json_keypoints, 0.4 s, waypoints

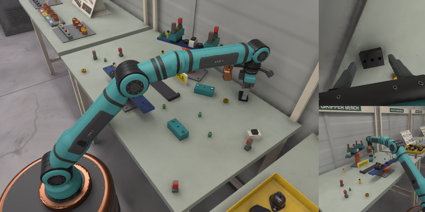R 999 -153 38, 0 0 -100, -64 -77 0, 78. Base. Camera 221 -806 787, 32 67 -67, 90 -44 0
{"arm": {"points": [999.2, -152.9, 158.2, 1030.5, -115.3, 38.2, 967.6, -190.2, 38.2]}, "base": [0.0, 0.0, 0.000]}

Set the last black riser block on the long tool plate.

{"arm": {"points": [999.3, -153.9, 137.4, 1030.6, -116.3, 17.4, 967.7, -191.2, 17.4]}}
